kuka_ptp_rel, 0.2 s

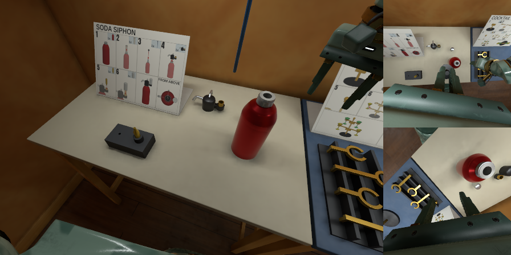R joints 132 37 -116 97 -94 102 -130, 474 -203 1166, -1 0 -100, 51 86 0, 58. L joints 133 -1 -74 46 153 -140 87, 506 2 1420, 31 -11 -94, -34 -94 0, 11. Torso joints 366. Base. Camera 131 16 1397, 62 15 -77, 24 -97 0

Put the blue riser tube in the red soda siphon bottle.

R: PTP_REL {A1 -0.04, A2 0.13, A3 -0.06, A4 -0.06, A5 -0.01, A6 -0.03, A7 -0.17}
L: PTP_REL {A1 0.01, A2 -0.36, A3 0.01, A4 -0.51, A5 -0.11, A6 -0.04, A7 -0.16}
L: GRIP(0.2)
SET_base({forward 5.0, left 31.6, turn_left -4.86})
